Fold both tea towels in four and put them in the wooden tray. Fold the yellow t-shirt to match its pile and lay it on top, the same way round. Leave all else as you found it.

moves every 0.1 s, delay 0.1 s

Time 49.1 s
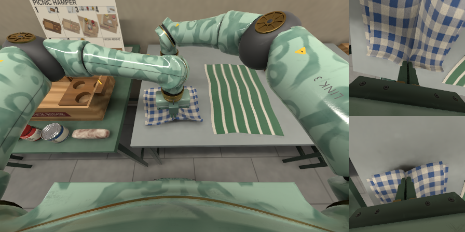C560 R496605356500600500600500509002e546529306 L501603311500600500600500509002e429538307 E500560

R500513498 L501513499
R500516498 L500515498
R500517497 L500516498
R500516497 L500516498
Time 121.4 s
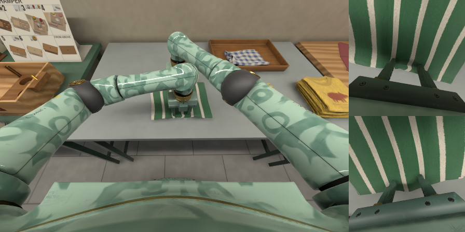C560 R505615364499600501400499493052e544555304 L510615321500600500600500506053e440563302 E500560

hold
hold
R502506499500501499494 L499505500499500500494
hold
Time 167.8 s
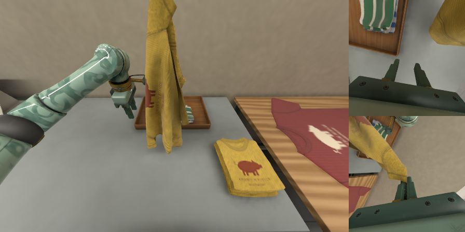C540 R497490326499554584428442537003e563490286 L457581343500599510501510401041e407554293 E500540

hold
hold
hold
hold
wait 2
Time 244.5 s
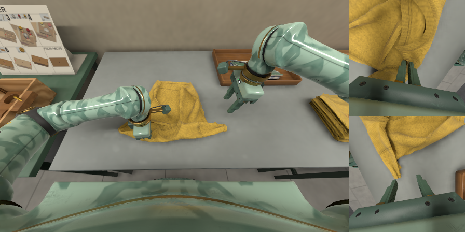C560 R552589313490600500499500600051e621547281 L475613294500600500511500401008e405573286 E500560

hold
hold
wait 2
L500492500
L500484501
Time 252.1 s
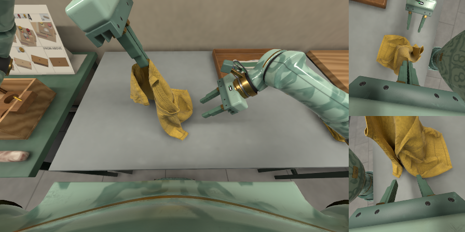C560 R527586306436577500499500600051e622564271 L485541309534594505502505400002e407531300 E500560

hold
hold
hold
hold
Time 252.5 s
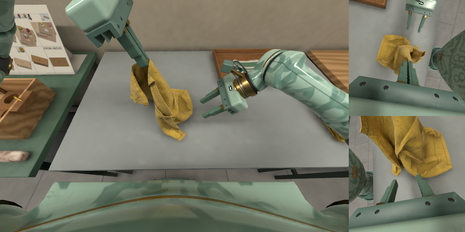C560 R527586306436577500499500600051e622564271 L485541309534594505502505400002e407531300 E500560

hold
hold
hold
hold
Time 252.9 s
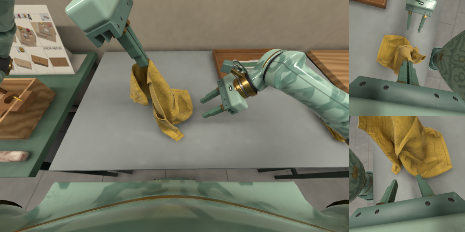C560 R527586306436577500499500600051e622564271 L485541309534594505502505400002e407531300 E500560

hold
hold
hold
hold
R494499495500500503497
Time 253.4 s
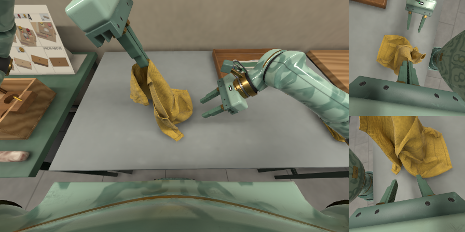C560 R527586306436577500499500600051e622564271 L485541309534594505502505400002e407531300 E500560

R488497491500500507494
R482496488500500510500
R478496486500500512490
R477497488500500513500
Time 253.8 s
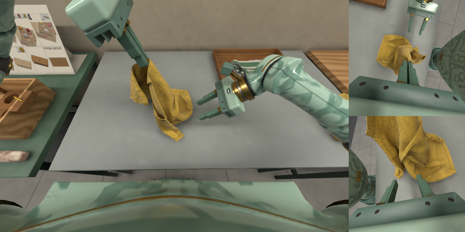C560 R521585302427569499499500600041e621568269 L485541309534594505502505400002e407531300 E500560

R477497491500500512500
R478500493500500509500
R479503496500500505496
R480508498500500502500
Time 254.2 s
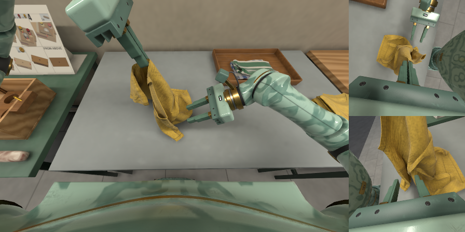C560 R512584299418557499499500600041e618574267 L485541309534594505502505400002e407531300 E500560

R481513499e483517502
R486512500e486515500
R491509500
hold
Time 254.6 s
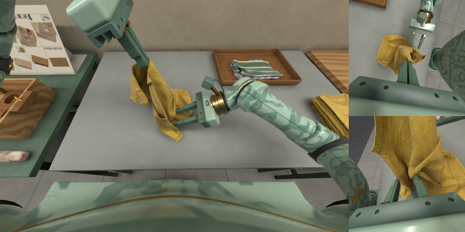C560 R504589299417556499499500600037e611581269 L485541309534594505502505400002e407531300 E500560

R499501500
hold
hold
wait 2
R501498494
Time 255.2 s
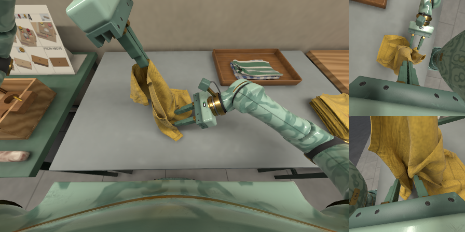C560 R503590299417556499499500600037e610582269 L485541309534594505502505400002e407531300 E500560

R502496489
R502496486
R501497486
R498499489
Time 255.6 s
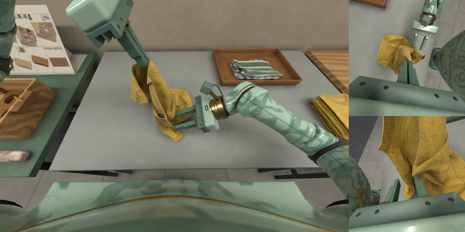C560 R504589294417556499499500600037e612582268 L485541309534594505502505400002e407531300 E500560

R495502494
R489507498
R485510499
R487509500
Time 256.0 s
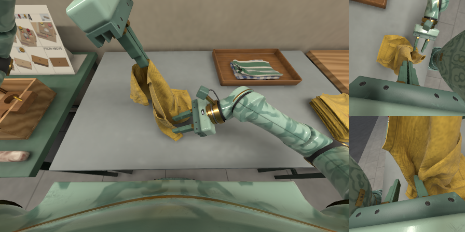C560 R499591292417556499499500600037e608585268 L485541309534594505502505400002e407531300 E500560

R490506501
R495503500
R499501500
hold
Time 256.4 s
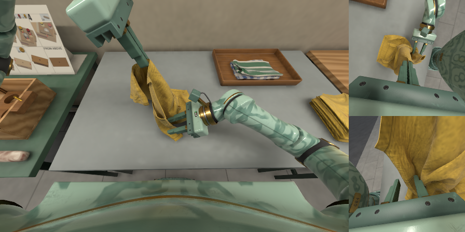C560 R497593293417556499499500600037e606586268 L485541309534594505502505400002e407531300 E500560

hold
R500499500500500500492
hold
R499500499
R499500499
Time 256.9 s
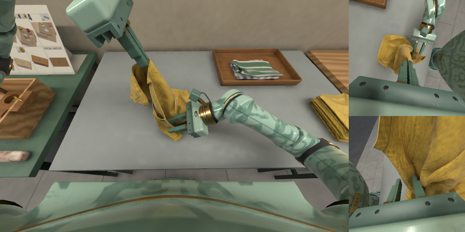C560 R497593293417556499499500600029e606586268 L485541309534594505502505400002e407531300 E500560

hold
R500499500500500500490
R500500500
hold
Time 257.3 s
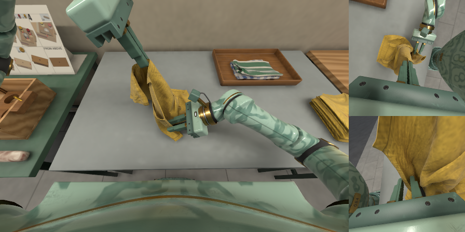C560 R497593293417556499499500600019e606586268 L485541309534594505502505400002e407531300 E500560

hold
R499499499500500500491
R499500499
hold
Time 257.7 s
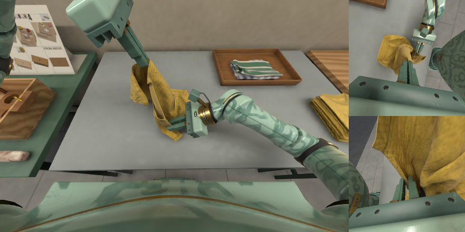C560 R496593293417556499499500600010e606586268 L485541309534594505502505400002e407531300 E500560

hold
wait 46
R500499500501500500495
R500500500501500500495
R499500499500500500500
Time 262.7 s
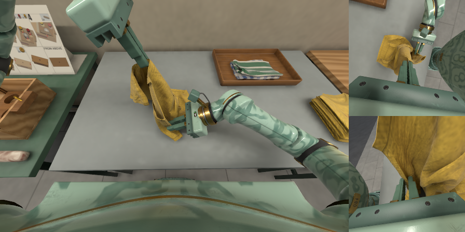C560 R496593293417556499499500600005e606587268 L485541309534594505502505400002e407531300 E500560

hold
hold
hold
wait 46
R504493503501501498500 L497497502502499500500
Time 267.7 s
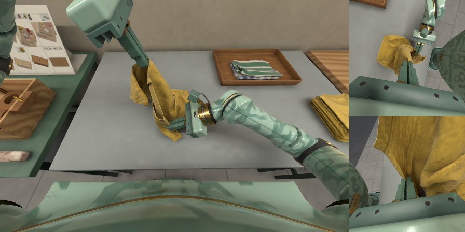C560 R496593293417556499499500600002e605587268 L485541309534594505502505400002e407531300 E500560

R508485507503502496500 L494495504504499501500
R511477510505502495500 L492492506505499501500
R514471513505503494500 L490490507506499502500
R515469515505503492500 L490489509507499502500
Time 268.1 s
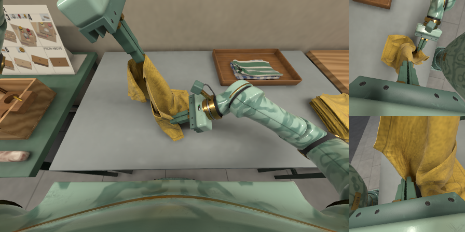C560 R501584297422562506503494600002e608579275 L482538312532594512503512401002e405528298 E500560

R514470514506503492500 L491490509507499502500
R515469515506503492500 L491489509507499502500
R515469515506503493500e503470518 L492488508507499502500
R514469515506503493500e502471515 L494488508506499502500e495488496
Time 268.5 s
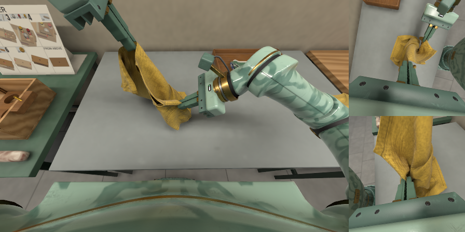C560 R507571304430570515506484599002e610565284 L478533316529593523504522403002e403524297 E500560

R514469515507503493500e502468514 L495488509506499502500
R515469515507503493500e503467512 L495487509507499501500
R516470515507503493500e502468509 L496487509507498501500
R516469516507504493500 L496486510507498502500
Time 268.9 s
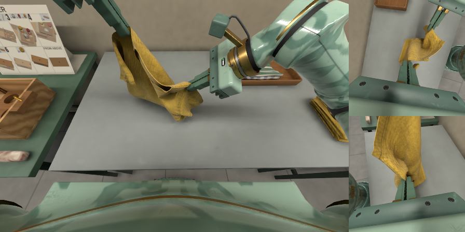C560 R513559309438574525508475596002e611554288 L476528319527591531505530405002e402521296 E500560

R515469516507504493500 L496486510507499502500
R514469516507504493500 L497485510507499502500e500487497
R514469516507503492500 L497485510506499502500e499486496
R513468516507503492500 L498485510506499502500e501487497
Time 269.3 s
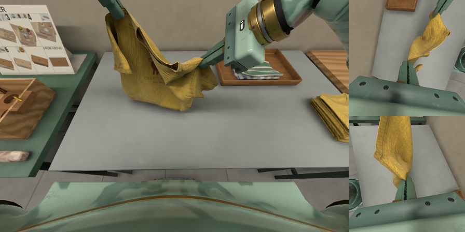C560 R520546317448577536510464593002e612540291 L474522324523589540506540408002e403516295 E500560

R511468515507504493500 L498485510507499502500e502492499
R510468515507504493500 L498485511507499502500
R509468516507503493500 L499485511507499502500
R508467516507503493500 L499485510507498502500
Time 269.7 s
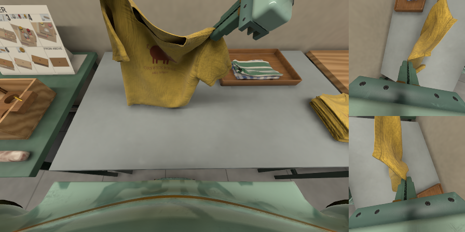C560 R525530325460578548509452587002e609524293 L473515330520585550506550413002e404512295 E500560

R508466515506504493500 L500485510507498502500
R508466514506504493500 L500485510507499502500
R507466514507503492500 L500485511507499502500
R507466515507503492500e486477501 L500484511507499502500
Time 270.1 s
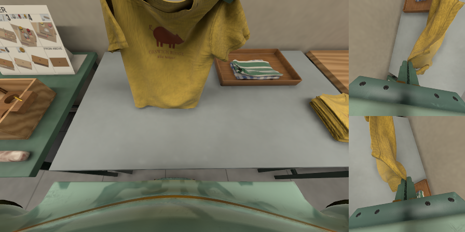C560 R528518331470578556508444582002e606515293 L473510334516580557506557418002e406509295 E500560

R506466514506504493500 L500484510506499502500
R504474510505503495500 L500488507505499501500
R503482506504502497500 L500492505504499501500
R501491503502501498500
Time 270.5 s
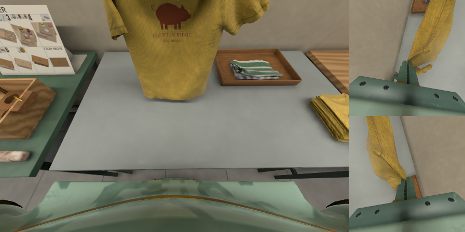C560 R530505337480575563506437577002e601505293 L473504338514576564506563423002e409507296 E500560

L501499500
R500500500501500500500
hold
hold
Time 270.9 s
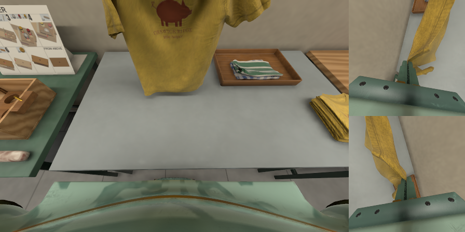C560 R530504338481575564506436577002e600504293 L473503338513575564506564424002e410507296 E500560

hold
R500499499
hold
hold
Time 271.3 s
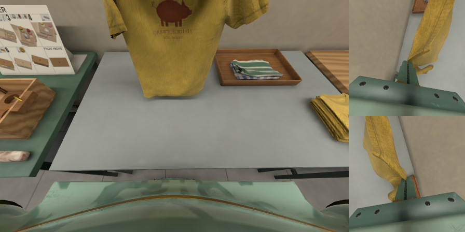C560 R530504338481575564506436576002e600504293 L473503338513576564506564423002e410507296 E500560

hold
hold
hold
hold
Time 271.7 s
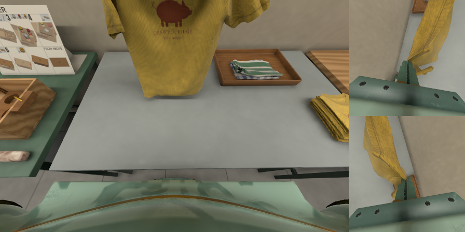C560 R530504338481575564506436576002e600504293 L473503338513576564506564423002e410507296 E500560

E500494
E500474
E500446
E500427
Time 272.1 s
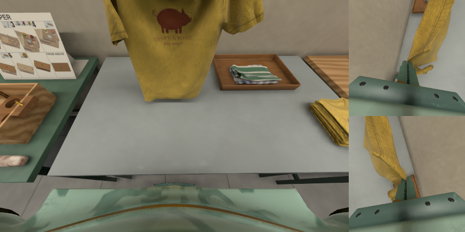C557 R530505337481575564506436576002e600505292 L473504337513576564506564423002e410508295 E500557

E500429
E500451
hold
hold
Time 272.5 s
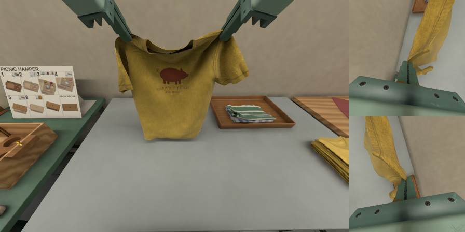C541 R530511333481575564506436577002e600511288 L473510333513576564506564423002e410514291 E500541

hold
hold
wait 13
B497500500
B486500501
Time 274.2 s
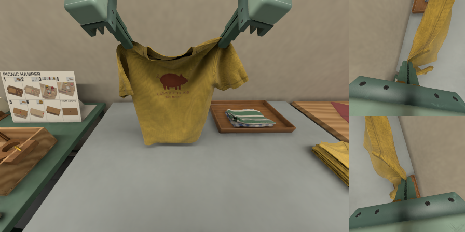C540 R530511332481575564506436577002e600511287 L473511333513576564506564423002e410514290 E500540

B471499501
B460499502
B459498502
B467499501
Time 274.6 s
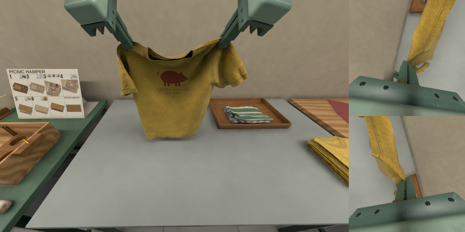C540 R530511332481574564506436576002e600511286 L473510333513575564506564424002e410514289 E500540

L500502504 B482500501
hold
hold
hold
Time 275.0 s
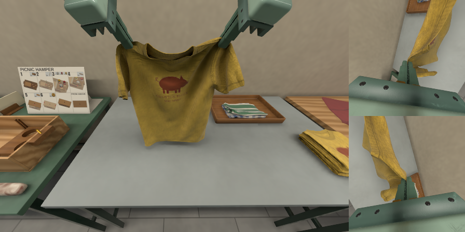C540 R530511332481575564506436576002e600511288 L473511333513576564506564423002e410514291 E500540

hold
hold
hold
hold
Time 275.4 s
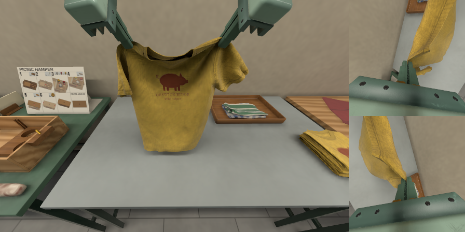C540 R530511332481574564506436576002e600511288 L473510333513575564506564424002e410514291 E500540

hold
hold
hold
hold
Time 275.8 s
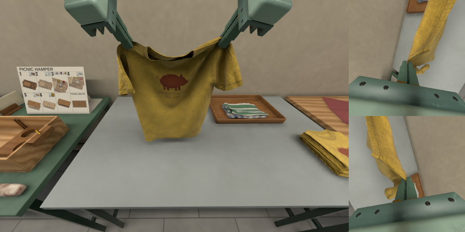C540 R530511332481575564506436576002e600511288 L473511333513576564506564423002e410514291 E500540

hold
hold
R500500505500499498500 L500499505500502502500
R501500511500499497500 L500499511500504505500
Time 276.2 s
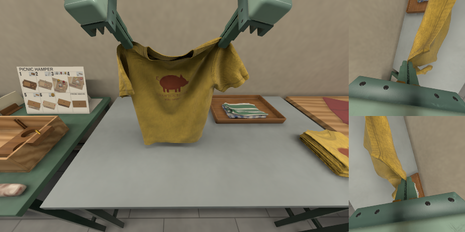C540 R530511332481575564506436577002e600511288 L473511333513576564506564423002e410514291 E500540

R502500517499499496500 L499500518500506507500
R502500521499498494500 L499500521501507508500e509502505
R501500523500497493500 L499499523501508509500e511501505
R501499522500497494500 L499498523501508510500e512501505
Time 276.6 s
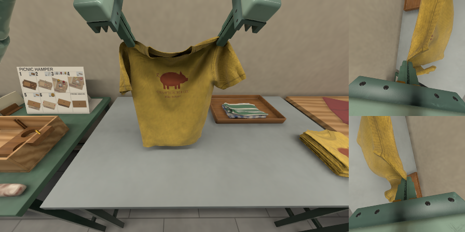C540 R531511341485577562498437577002e594512291 L473511342510577563491564423002e415515293 E500540

R502499523500498494500 L499499523501508510500e513500505
R502499523500498493500 L499499523501508509500
R502499522500498493500 L498499523501508509500
R501499522500498494500 L499499523501508510500
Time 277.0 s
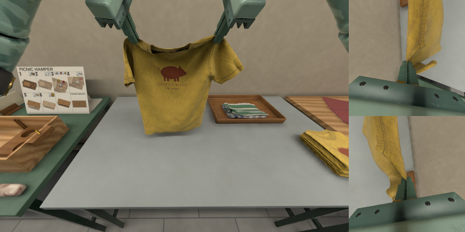C540 R531511350490578561490438578002e589512294 L472510351507579562474561425002e419516295 E500540

R502499523501498494500 L500498522501508510500
R502499523501497494500 L499498523501508509500
R502499522500497494500 L498499523501508509500
R502499521500498494500 L499499522501508509500
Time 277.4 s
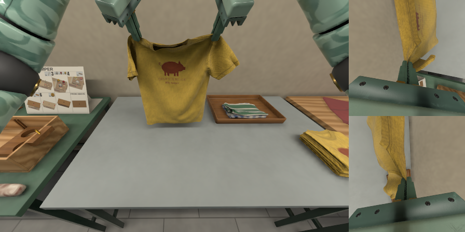C540 R532511361495579561482439577002e581513296 L472510361503580561457556429002e428517298 E500540

R501499516500499495500 L500498517501506507500
R501499510500499497500 L500498510501504505500
R500498504501499498500 L499498504
hold
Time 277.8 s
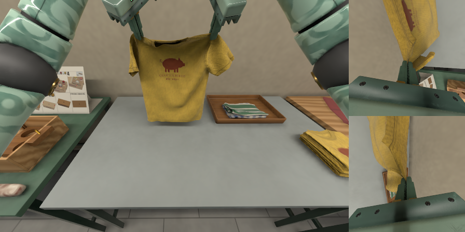C540 R533511369499580560475442577002e574513298 L471510369500580560444550434002e435517299 E500540

L500499499
hold
hold
hold
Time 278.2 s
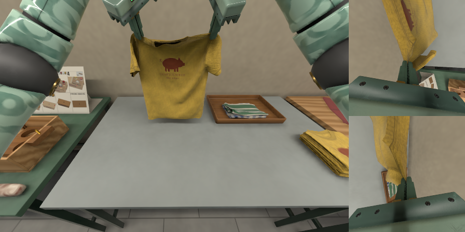C540 R533511369500580561474441577002e574513298 L471510370500579561444550434002e435517299 E500540

hold
hold
hold
hold
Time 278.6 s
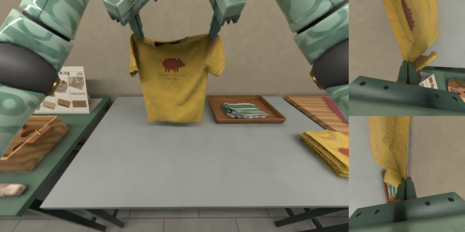C540 R533511369500580561475441577002e574513298 L471510370500579561444550434002e435517299 E500540

R500498499
hold
R500499499
L500499499
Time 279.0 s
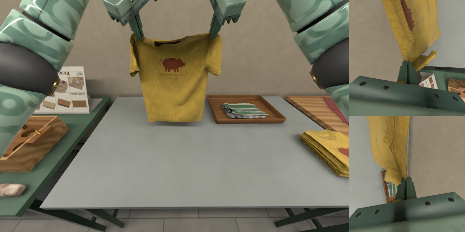C540 R533510369500580561475441577002e574512298 L471510370500579561444550434002e435517299 E500540

hold
hold
hold
hold
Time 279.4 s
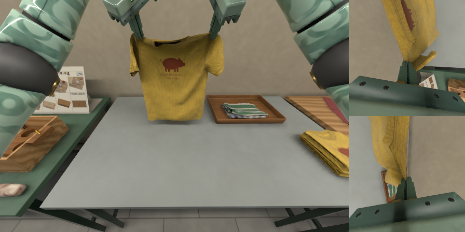C540 R533511369500580561475441577002e574513298 L471510370500579561444550434002e435517299 E500540

hold
hold
hold
hold
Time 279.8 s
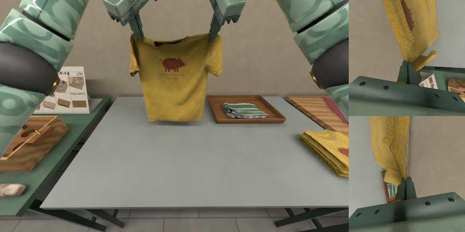C540 R533511369500580561475441577002e574513298 L471510370500579561444550434002e435517299 E500540

hold
hold
hold
hold
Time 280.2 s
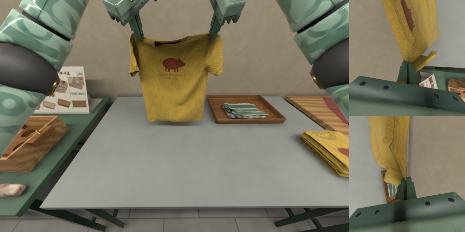C540 R533511369500580561475441577002e574513298 L471510370500579561444550434002e435517299 E500540

hold
hold
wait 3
R500500505502501501500 L500500505502501501500
R501500512504503502500 L499500512504502502500
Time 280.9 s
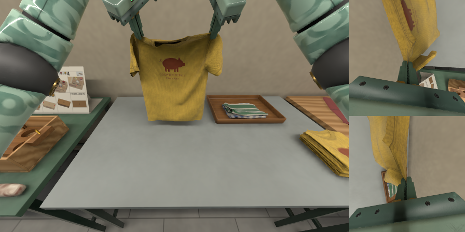C540 R533511369500580561475441577002e574513298 L471510370500579561444550434002e435517299 E500540

R501502518506504503500 L500501518507502503500
R500502521509504504500 L500502521509503503500
R500502522509504504500 L500503523509504503500
R500503523509504504500 L499502523509503503500
